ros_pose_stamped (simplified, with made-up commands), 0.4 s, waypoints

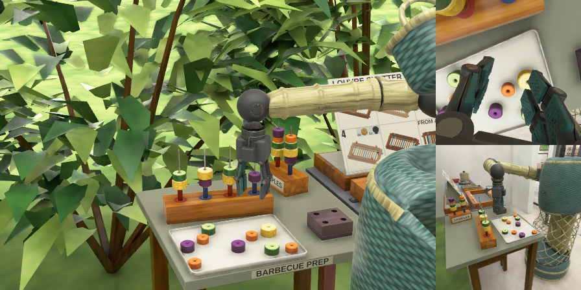R 690 127 121, 0 0 -100, -64 -77 0, 50. Camera -918 760 891, 89 -30 -35, -32 -95 -1
pose: {position: {x: 0.6896, y: 0.1269, z: 0.1211}, orientation: {x: -0.940, y: 0.342, z: -0.002, w: 0.000}}
gripper: {position: 0.0505}

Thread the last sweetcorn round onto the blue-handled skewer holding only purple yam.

pose: {position: {x: 0.6364, y: 0.1036, z: 0.0491}, orientation: {x: -0.869, y: 0.495, z: -0.001, w: -0.002}}
